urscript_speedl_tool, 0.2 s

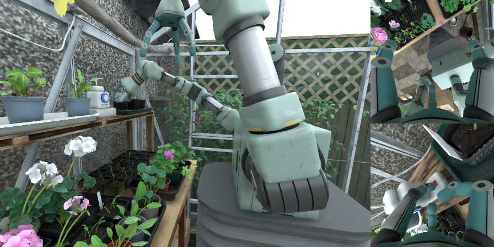R -358 27 856, -76 65 1, 65 76 -2, 9, tips 0 0 147, 17 10 108, -16 9 108. L -45 -122 538, 0 100 1, 19 -1 98, 142, tips 0 82 147, 71 -41 147, -71 -41 147. Camera 1315, 0 16 99, 100 -2 0

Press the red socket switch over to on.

speedl(in_tool([0.000, 0.030, 0.064, 0.00, 0.00, 0.00]), a=5) # right
rq_move(239) # right
set_thumb([0.000, 0.000, 0.000]) # right
set_index([0.000, 0.000, 0.000]) # right
set_middle([0.000, 0.000, 0.000]) # right
speedl(in_tool([0.000, 0.000, 0.000, 0.00, 0.00, 0.00]), a=5) # left
rq_move(0) # left
set_thumb([0.000, 0.000, 0.000]) # left
set_index([0.000, 0.000, 0.000]) # left
set_middle([0.000, 0.000, 0.000]) # left
